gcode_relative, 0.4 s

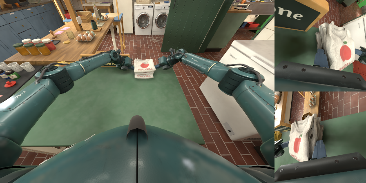R 700 -141 40, 42 58 -70, 29 -81 -50, 0. L 696 34 36, 42 -56 -71, -28 -83 49, 0. Base. Head 0 50. Camera 106 0 462, 64 0 -77, 0 -100 0

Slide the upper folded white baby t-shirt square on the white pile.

T1 G91 G1 X-2.1 Y0.6 Z0.1
T2 G91 G1 X-1.5 Y-0.4 Z0.0 A0.0 B0.0 C0.0 S0.3
